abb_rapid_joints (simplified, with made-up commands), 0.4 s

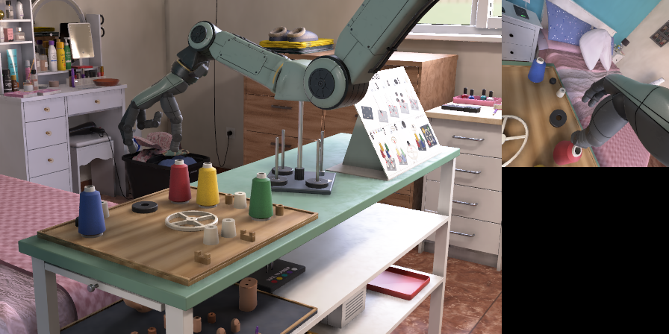R joints 6 31 76 25 -79 -41, 743 32 152, 0 1 -100, 80 60 0, 72, tips 19 11 149, 31 101 150, 8 101 150, -13 48 80. Torso joints 752. Base. Camera -245 1083 464, 55 -80 -25, -82 -57 1
MoveAbsJ [5.9,31.0,75.9,25.1,-79.0,-40.9], v10, fine, tool0;
g_MoveTo 71.7;
Set_thumb [19.1,10.5,148.9];
Set_index [31.1,101.3,150.0];
Set_middle [8.4,101.3,149.7];
Set_ring [-13.3,48.0,79.8];
Set_torso [751.8];
Set_base [0.0,0.0,0.0];

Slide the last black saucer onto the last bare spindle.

MoveAbsJ [4.9,34.1,63.6,29.3,-73.1,-51.6], v150, fine, tool0;
g_MoveTo 71.6;
Set_thumb [19.1,10.2,148.9];
Set_index [31.1,101.5,150.0];
Set_ring [-13.3,48.2,79.1];
